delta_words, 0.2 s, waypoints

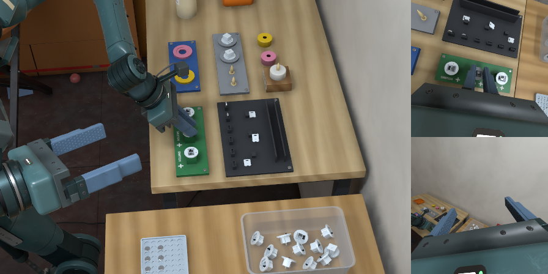R -139 666 578, 86 7 51, 50 -37 -78, 110. L -64 1096 1008, 57 82 5, 8 0 -100, 16. Base. Camera 1946, -2 75 67, 100 3 0

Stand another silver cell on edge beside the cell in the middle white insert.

R right 0 L up 5 away 2 tipaway 1 B500500500
